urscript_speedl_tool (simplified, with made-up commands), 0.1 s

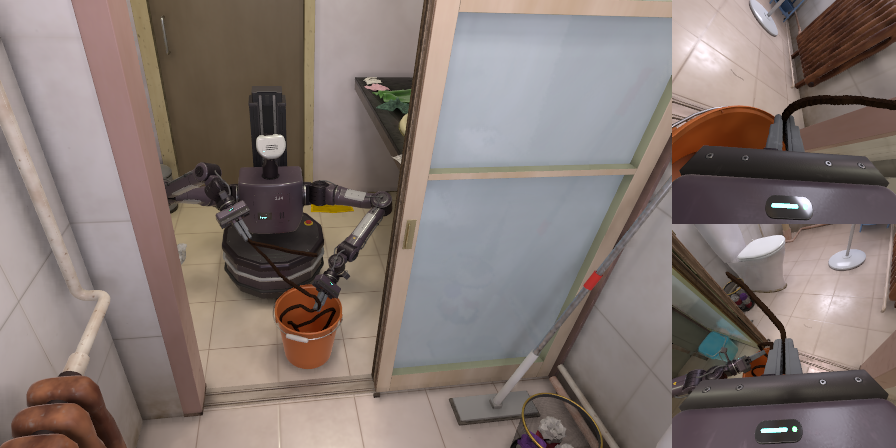R -274 899 1220, 58 55 -60, -79 22 -57, 4. L -21 1220 1207, -35 35 -87, -71 -70 0, 4. Camera 1556, 2 56 83, 100 -4 0

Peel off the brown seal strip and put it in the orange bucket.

right: speedl(in_tool([-0.084, 0.025, 0.084, 0.13, -0.09, -0.11]), a=5)
right: rq_move(254)
left: speedl(in_tool([-0.011, -0.068, -0.037, 0.33, -0.43, -0.11]), a=5)
left: rq_move(255)
